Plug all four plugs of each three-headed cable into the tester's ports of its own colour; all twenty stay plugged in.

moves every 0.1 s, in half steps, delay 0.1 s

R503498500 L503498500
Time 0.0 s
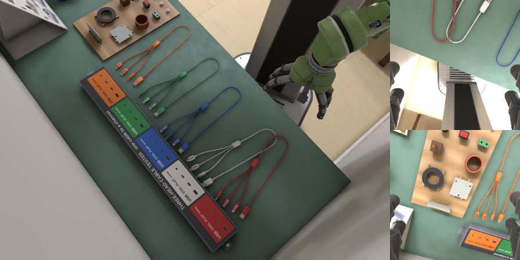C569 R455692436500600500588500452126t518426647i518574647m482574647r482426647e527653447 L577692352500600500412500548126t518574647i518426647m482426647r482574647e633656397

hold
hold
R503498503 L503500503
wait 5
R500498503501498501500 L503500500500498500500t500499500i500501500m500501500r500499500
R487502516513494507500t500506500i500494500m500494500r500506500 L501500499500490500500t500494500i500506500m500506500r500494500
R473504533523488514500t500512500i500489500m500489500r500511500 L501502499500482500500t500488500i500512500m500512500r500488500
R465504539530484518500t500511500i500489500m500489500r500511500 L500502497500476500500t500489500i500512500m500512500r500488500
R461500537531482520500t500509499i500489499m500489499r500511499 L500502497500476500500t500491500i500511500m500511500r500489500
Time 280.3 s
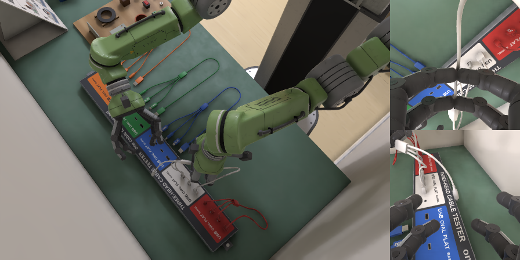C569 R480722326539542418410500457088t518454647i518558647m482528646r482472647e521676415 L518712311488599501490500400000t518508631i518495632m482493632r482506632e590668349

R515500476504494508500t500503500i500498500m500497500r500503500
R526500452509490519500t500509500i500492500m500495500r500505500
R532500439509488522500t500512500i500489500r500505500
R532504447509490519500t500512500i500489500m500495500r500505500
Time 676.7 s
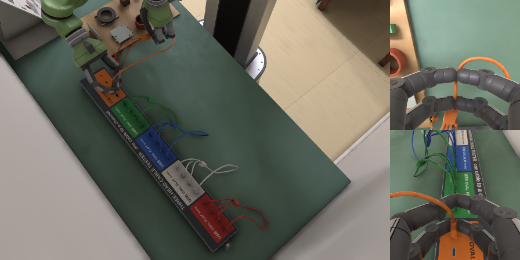C569 R457724369557552436424502435000t518497642i518505644m482507646r482490646e467672469 L486723415500600500556500417000t518508632i518495632m482494632r482507631e556683441

hold
hold
hold
R507506498500502500500
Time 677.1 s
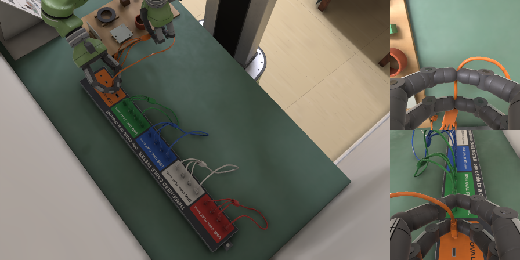C569 R457724369557552436424502434000t518497642i518505644m482507646r482490646e467672469 L487723415500600500556500417000t518508632i518495632m482494632r482507631e556683441

R511510495498502499500
R510510497498502499500
R504502498
hold
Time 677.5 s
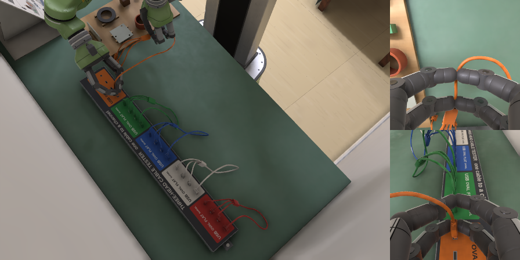C569 R458726368556551435424502435000t518497642i518505644m482507646r482490646e468673468 L487723415500600500556500417000t518508632i518495632m482494632r482507631e556683441

hold
hold
hold
hold
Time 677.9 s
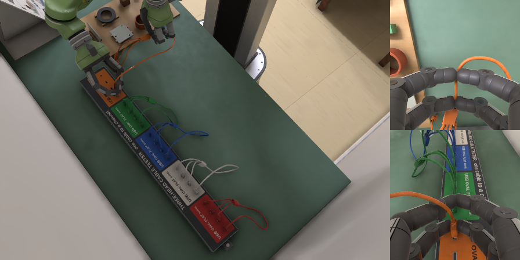C569 R458726368556551435424502435000t518497642i518505644m482507646r482490646e468673468 L487723415500600500556500417000t518508632i518495632m482494632r482507631e556683441

hold
hold
hold
hold
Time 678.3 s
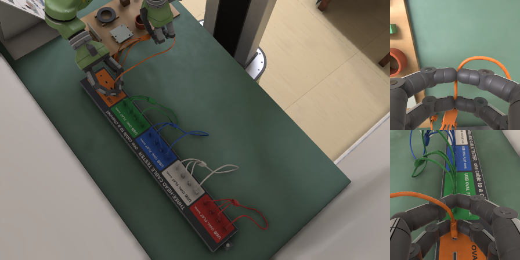C569 R458726368556551435424502435000t518497642i518505644m482507646r482490646e468673468 L487723415500600500556500417000t518508632i518495632m482494632r482507631e556683441

R503500502
R503504502
R503506502
R502508501
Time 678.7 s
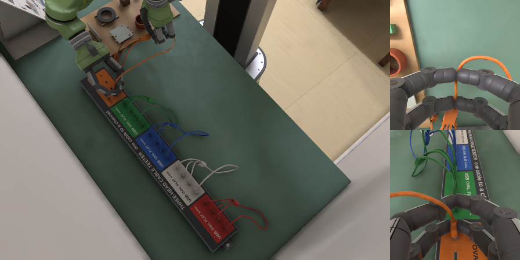C569 R459727368556551435424502435000t518497642i518505644m482507646r482490646e468673468 L487723415500600500556500417000t518508632i518495632m482494632r482507631e556683441

R502508501
R502510504
hold
hold
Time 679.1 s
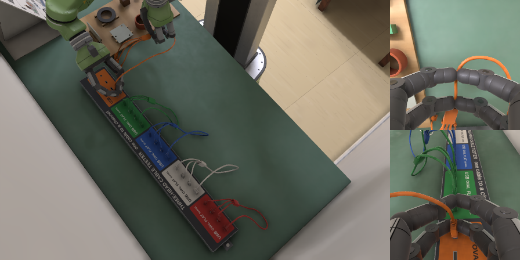C569 R458728368556551435424501436000t518497642i518505644m482507645r482490646e468673468 L487723416500600500556500417000t518508632i518495632m482494632r482507631e556683441

hold
hold
R500508503
R502512504
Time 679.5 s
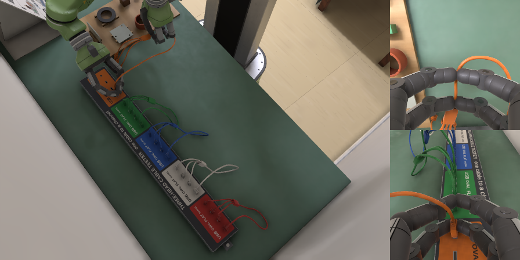C569 R458728368556551435424501436000t518497642i518505644m482507645r482490646e468673468 L487723415500600500556500417000t518508632i518495632m482494632r482507631e556683441

R502516504
R502518504r500554445
R502518504
hold
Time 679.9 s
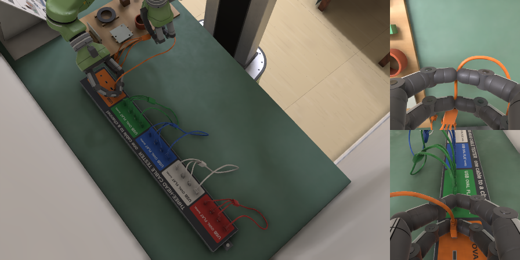C569 R458728368556551434424501436000t518497642i518505644m482506645r482490646e467673468 L487723416500600500556500417000t518508632i518495632m482494632r482507631e556683441

hold
hold
R502518507
R502520507
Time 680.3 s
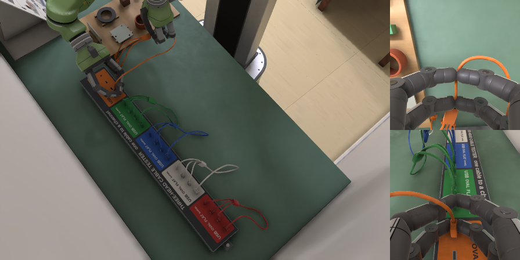C569 R458729368556551434423501436000t518497642i518505644m482506645r482490646e467673468 L487723416500600500556500417000t518508632i518495632m482494632r482507631e556683441

R504522508
R504524508t500533474i500452453m500450450r500553449
R504526508t500528479i500457462m500454459r500549458
R504528508t500523484i500463471m500459468r500544467
